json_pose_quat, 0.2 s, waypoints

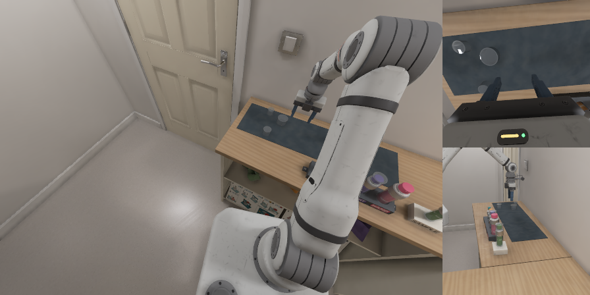R 631 -64 975, -1 0 -100, -27 -96 1, 66. Base. Camera -7 166 1569, 55 12 -83, 22 -98 0
{"arm": {"position": [0.631, -0.064, 0.975], "rotation": [0.003, 0.991, -0.136, -0.002], "gripper": 0.066}, "base": [0.000, 0.000, 0.000]}

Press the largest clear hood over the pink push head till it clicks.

{"arm": {"position": [0.666, -0.028, 0.962], "rotation": [0.001, 0.995, -0.097, 0.002]}, "base": [0.000, 0.000, -0.001]}
